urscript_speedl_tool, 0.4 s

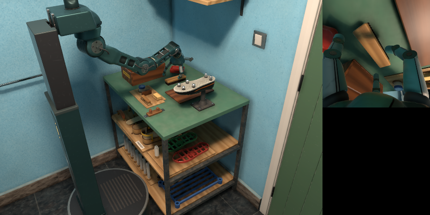R 62 851 1708, -7 99 12, -52 7 -85, 120, tips 0 -88 152, 29 16 153, -73 42 152. Base. Camera 913, -3 55 84, 100 5 0

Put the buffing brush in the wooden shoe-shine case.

speedl(in_tool([0.002, 0.001, 0.062, 0.00, 0.00, 0.00]), a=5)
rq_move(48)
set_thumb([0.000, 0.002, 0.000])
set_index([0.000, 0.000, 0.000])
set_middle([0.000, 0.000, 0.000])
set_base([0.000, 0.000, 0.000])
